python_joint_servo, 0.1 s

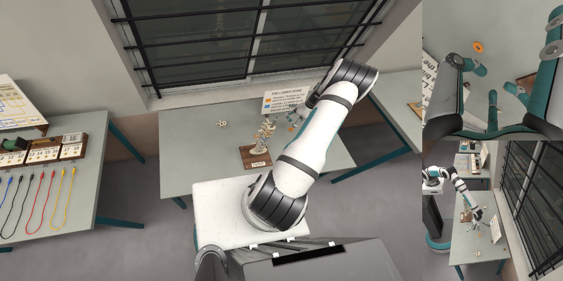R joints 44 62 76 6 48 -150, 508 -405 126, -2 13 -99, -20 97 13, 44, tips 0 -29 133, 113 -37 129, 18 24 133, -17 25 133, -113 -36 129. Torso joints 773. Base. Camera 7 174 982, 47 -8 -88, -16 -99 0
arm.servo_j([0.769, 1.082, 1.329, 0.105, 0.839, -2.618])
arm.gripper.move(0.044)
arm.move_thumb(0.000, -0.029, 0.133)
arm.move_index(0.113, -0.037, 0.129)
arm.move_middle(0.018, 0.024, 0.133)
arm.move_ring(-0.017, 0.025, 0.133)
arm.move_little(-0.113, -0.036, 0.129)
torso.move(0.773)
base.move(0.000, 0.000, 0.000)

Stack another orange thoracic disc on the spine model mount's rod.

arm.servo_j([0.760, 1.196, 1.226, 0.038, 0.741, -2.541])
arm.gripper.move(0.043)
arm.move_index(0.112, -0.037, 0.129)
arm.move_middle(0.018, 0.025, 0.133)
arm.move_little(-0.112, -0.036, 0.130)
